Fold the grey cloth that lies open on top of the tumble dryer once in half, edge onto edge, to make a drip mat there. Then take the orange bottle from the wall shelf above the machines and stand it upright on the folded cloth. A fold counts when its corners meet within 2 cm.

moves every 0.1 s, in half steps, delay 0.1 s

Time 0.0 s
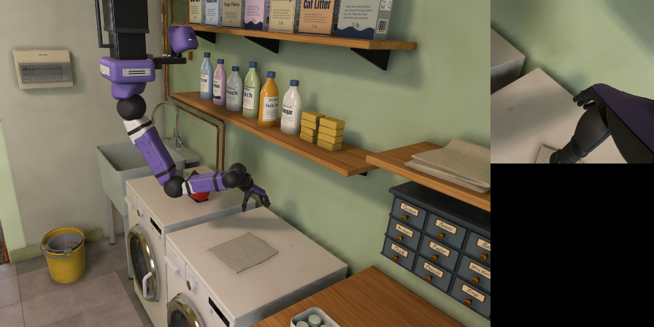C521 R520697628500600500582500557093t515490622i521603619m504605623r487605619l472601598e433663603

hold
Rm500499500
Ri498500500m500485501r500493502l500498501
Ri496500500m500461494r500464501l501481507
Ri495500500m501442477r501442485l504457503
Rm502448466r503439464l509439482
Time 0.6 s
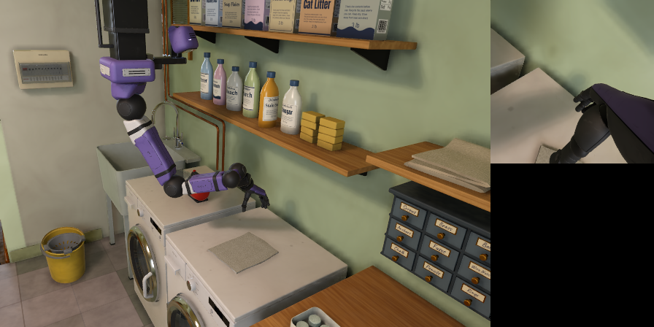C521 R520697628500600500582500557080t515490622i518603619m504567618r487571621l473582605e433663603

Rm502470470r504461461l509451468
Ri499500500m501489483r503483472
Rm501497493l503493484
Rr500499495
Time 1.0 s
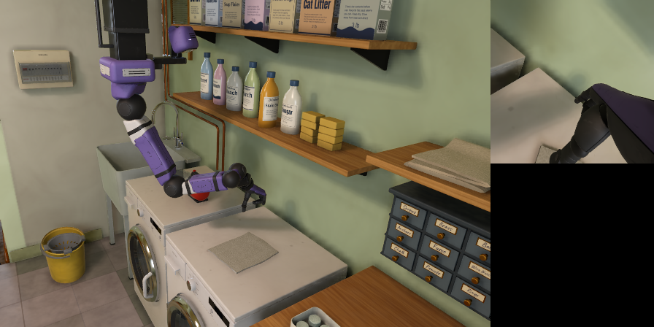C521 R520697628500600500582500557065t515490622i516603619m506537588r491532581l481533574e433663603

R500494500l501499497
R500482500r500500498e500482500
R501464499e500464500
R500450500e500452500
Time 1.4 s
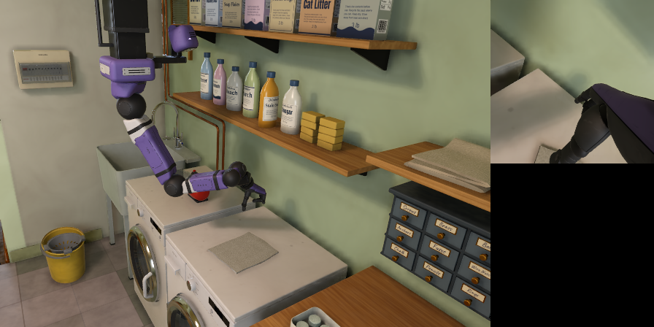C521 R520694628500600500582500557065t515490622i516603619m506536587r491532579l481532571e434662603

R500444500e500452500
R500444500e499454501
R500452500e500454500
R500466500e496456501
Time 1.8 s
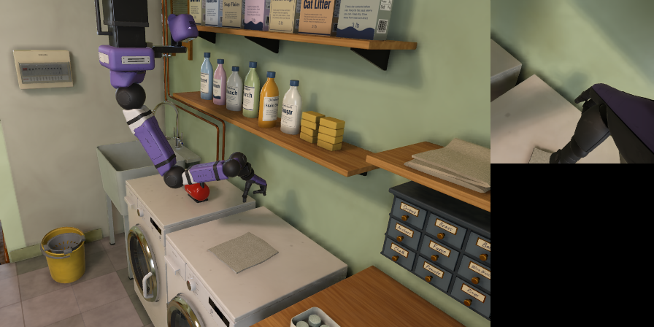C521 R520682628500600500582500557065t515490622i516603619m506536587r491532579l481532571e434649603

R500484500
hold
hold
hold
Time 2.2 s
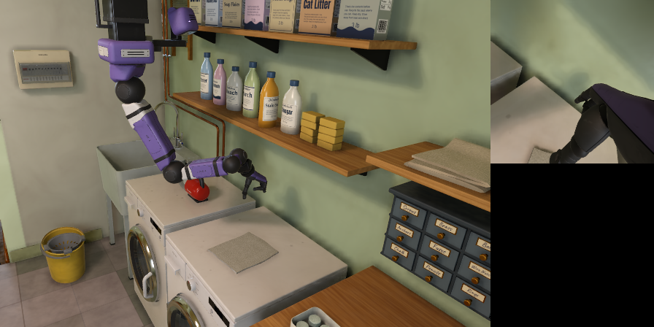C521 R520680628500600500582500557065t515490622i516603619m506536587r491532579l481532571e433646603

hold
hold
B500495504
B500488512
B500478522
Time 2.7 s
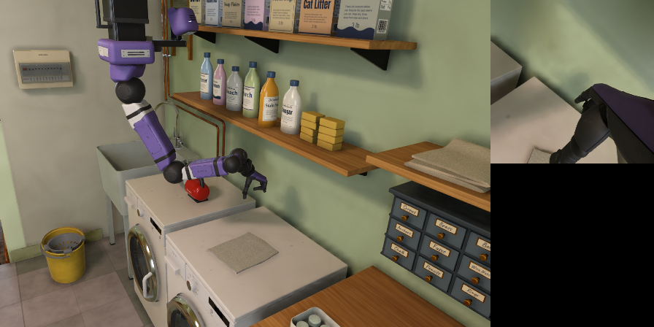C521 R521680628500600500581500558065t515490622i516603619m506536587r491532579l481532571e435646602

B499468530
B498458538
B497450545
B495444552
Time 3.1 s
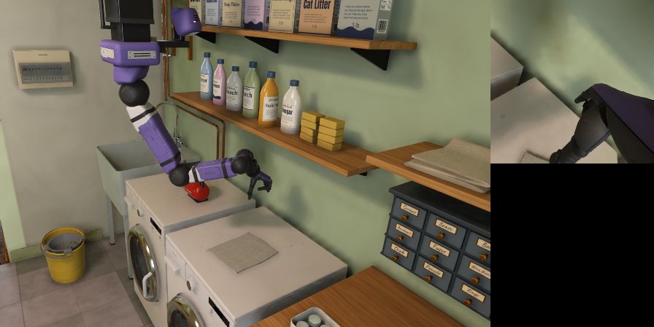C521 R527680628500600500575500566065t515490622i516603619m506536587r491532579l481532571e444646593

B492438558
B490434562
B486430565
B482429566
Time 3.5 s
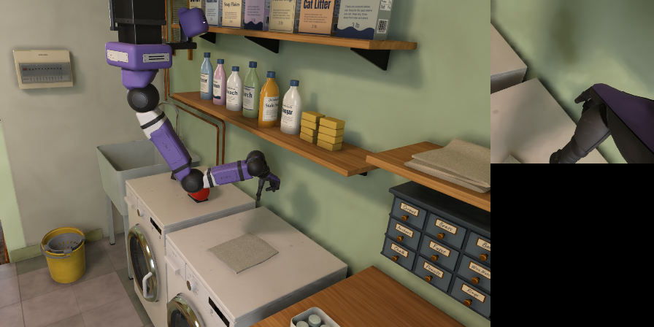C521 R534680628500600500564500576065t515490622i516603619m506536587r491532579l481532571e455646583

B478429567
B476432566
B474436564
B472441561
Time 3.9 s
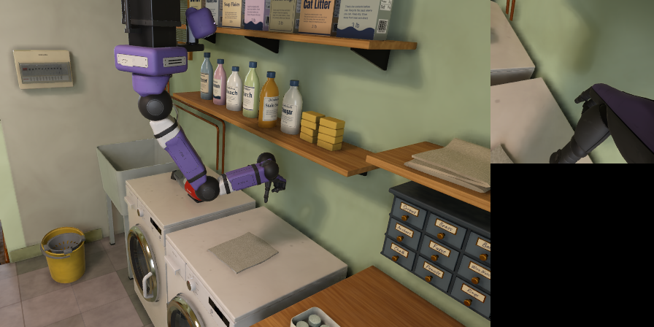C521 R540680625500600500547500588065t515490622i516603619m506536587r491532579l481532571e475646563

B472446556
B473453550
B475461543
B478469536
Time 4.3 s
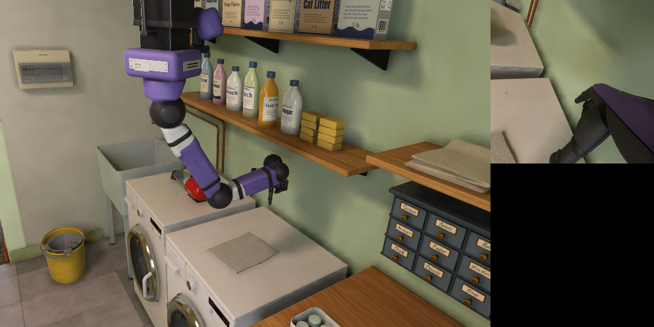C521 R541680621500600500533500594065t515490622i516603619m506536587r491532579l481532571e485646550

B483476528
B488484520
B494492510
hold
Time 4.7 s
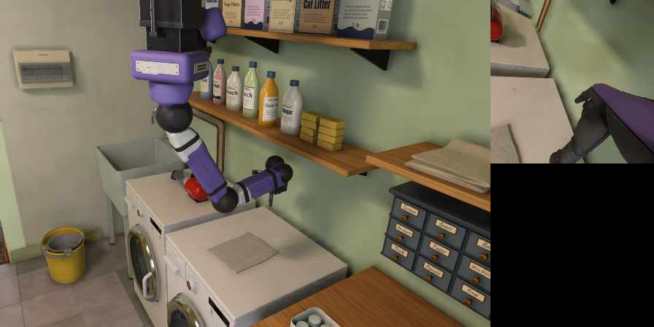C521 R540680619500600500528500596065t515490622i516603619m506536587r491532579l481532571e489646545

hold
hold
hold
R496504498500502500500t500501500i500499500
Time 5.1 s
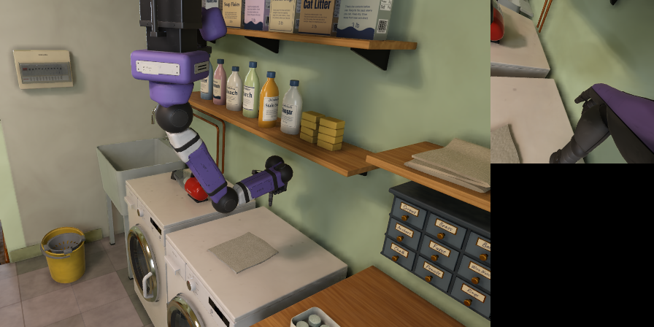C521 R540680619500600500528500596065t515490622i516603619m506536587r491532579l481532571e489646545

R475530496499510501500t500509500i500492502
R450558489497520503500t500512500i499490503
R429574473496526504500t500511500
R427572458493528504500t500511500i500495502
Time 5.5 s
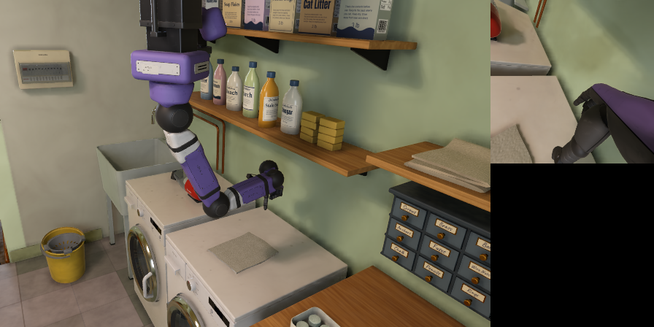C521 R532689617498600498539503592049t515501622i515594621m506536587r491532579l481532571e476653540

R426566446490526507500t500512500i500490502
R426560437488524508500t500505500i500499500
R430552429488522508500t500509499i500488501m500499498r500499497l501500498
R430546423487520506500t500497500i500497501m499500500r500500499l501500500
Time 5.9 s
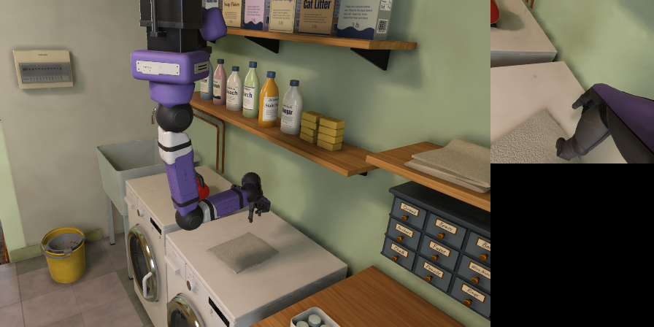C521 R517702604491599491553512584036t515511622i515588622m507536586r491531578l481532571e454658528

R432538419485520508500t500499500i500495501
R432532416485518511500t500499500m500500501
R433526415485516511500t500502500
R436522415485516511500t500503500i500496500
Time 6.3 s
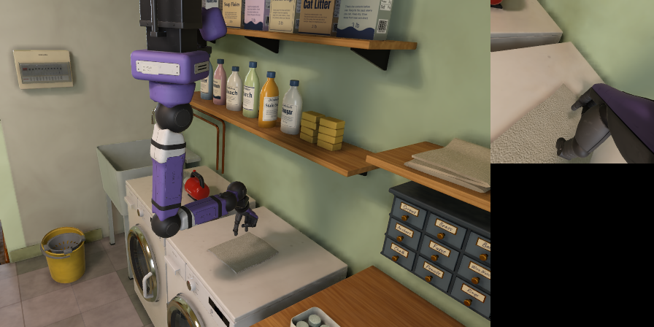C521 R503709586483597483562524574033t515511622i515583623m506536587r491532578l482532571e438657516

R436518415485514511500t501520497i501478499m500499497r500499497l501500498
R442514418487514509500t500501500i500501500m500501500r500499500l500501500
R449508430488512508500i500506500m500501501
R459504440490508507500r500500501
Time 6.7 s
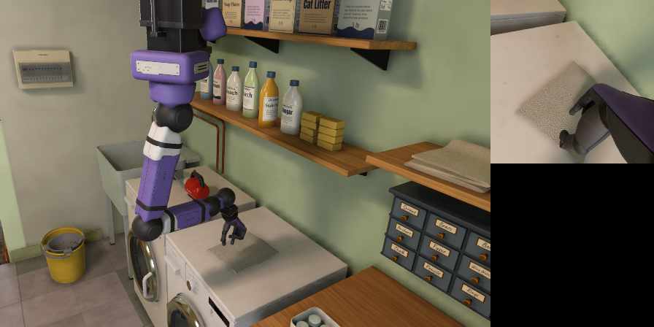C521 R490712570475594476567535565025t515517622i515578623m506536586r491531578l481532570e427653504

R479502465494504505500l501500501
hold
hold
R501500501500500500500
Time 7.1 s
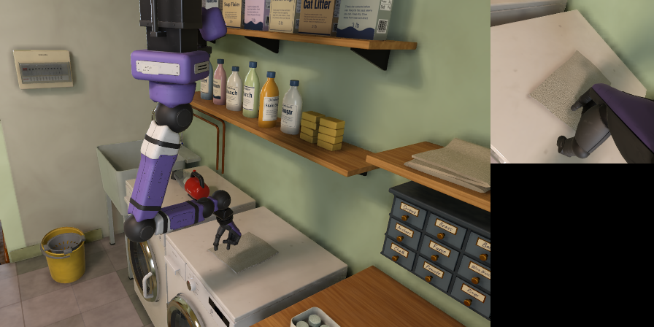C521 R487712565472593474568538563031t515513622i515582623m506537587r492531578l482532571e424652502

R500500500
hold
R500504500501500499500
R496526498509498489500
R492550497516498482500
R489554494516498482500
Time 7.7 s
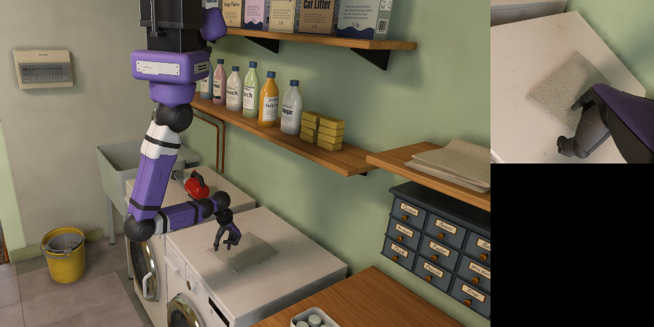C521 R487715565477595478569532565032t515513622i515583623m506537587r492531578l482532571e421650499

R496542498513500485500
R499530501508500490500
R500524500
R501514501
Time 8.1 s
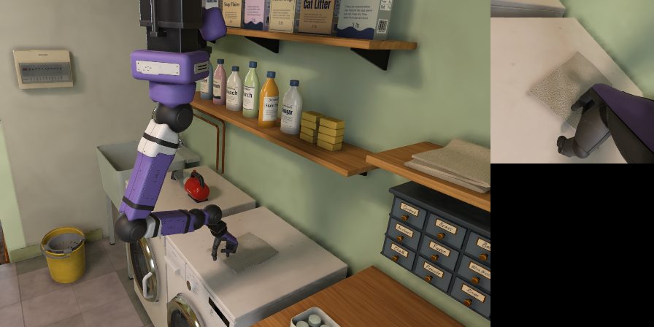C521 R486724565485598485571521567032t515513622i515583623m506537587r492531578l482532571e419648496

hold
R497504497
Ri499503500
R496504496
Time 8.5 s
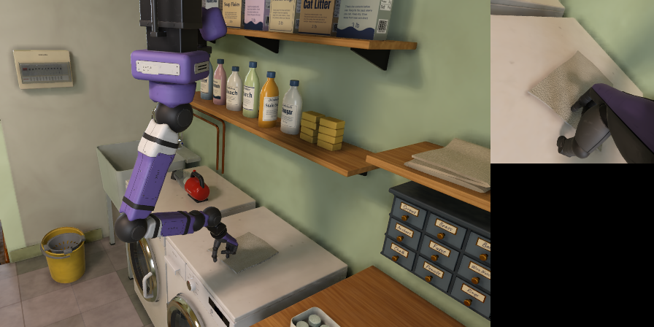C521 R487724565485598486571520567031t515513622i515581623m506537587r492531578l482532571e419648495

R485502487501500499500i499503499
R474502475504500496500
R461504463506500495500i500502499
R459504461507500493500
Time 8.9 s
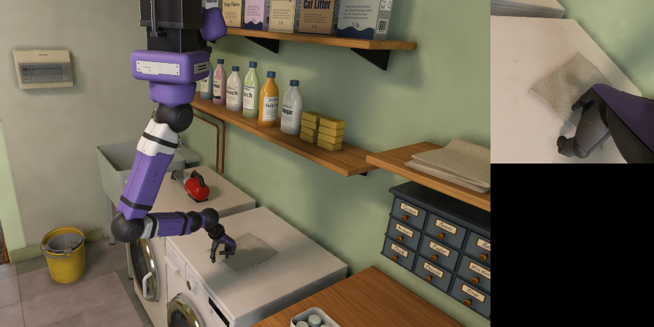C521 R484724562488599488571517568032t515513622i514584623m506537587r492531578l482532571e414644491

R457506458508500490500i500499500
R455506460508500490500i500498500e450458469
R457506458508500490500e471456451
R456506464512500489500i501497500
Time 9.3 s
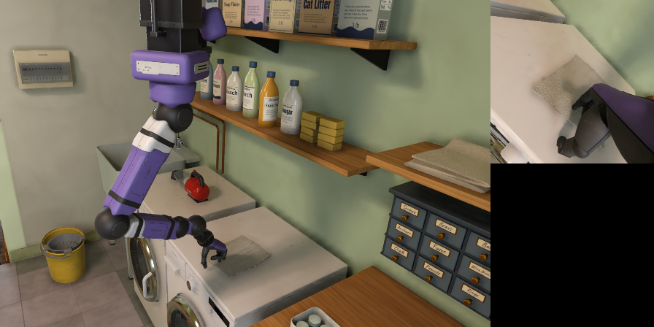C521 R476725554494600494572509569033t515512622i514585623m506537587r492531578l482532571e405636483

R468510465515500484500
R470512473521500478500
R473512479524500476500i500498500
R474514475524500476500i500497500
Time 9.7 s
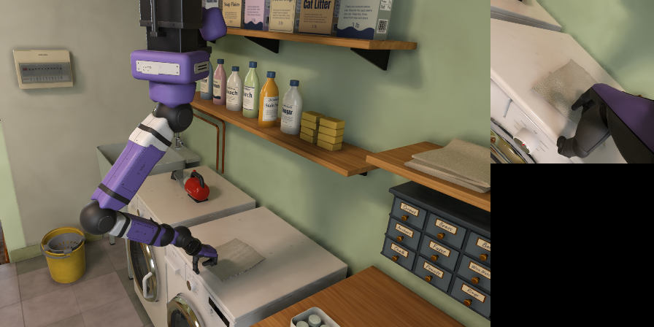C521 R470726550504600504572494569033t515512622i515584623m506537587r492531578l482532571e402630478

R474514478524500476500
R477514478522500474500
R477514478522500474500
R477514481524500476500
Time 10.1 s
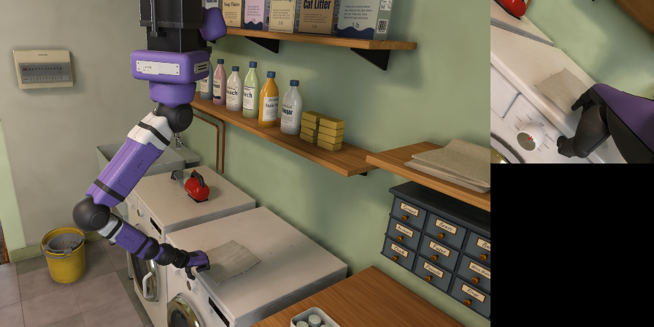C521 R465729545524595522568467565032t515513622i515583622m506537587r492531578l482532571e399626476

R480514481524500476500
R480514481524500476500i500497501
R481514482524500476500
R482514484522500477500
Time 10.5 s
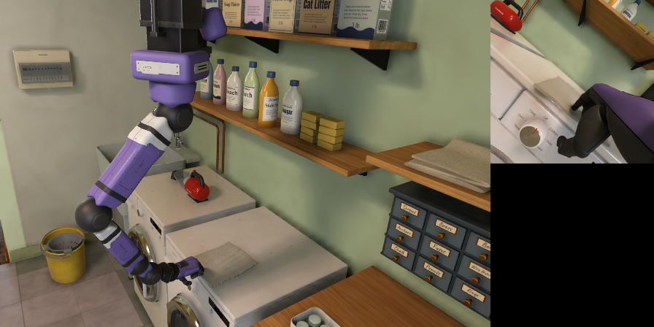C521 R462730541539584538561446558032t515513622i515583623m506537587r492531578l482532571e402630478

R489510491513500485500
hold
R500502500
R500502500500500500500
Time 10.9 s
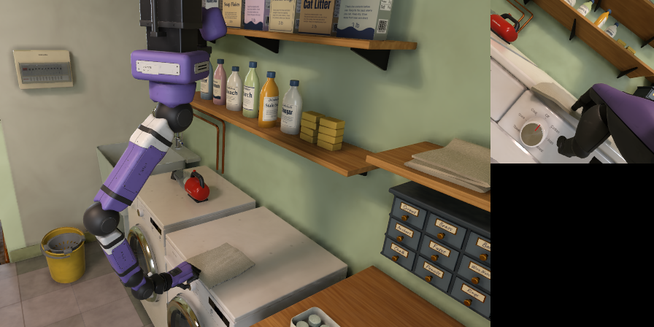C521 R460731540546577544555436553032t515513622i515582623m506537587r492531578l482532571e404633481

hold
hold
R501500501t500504500i500497500
R503498503
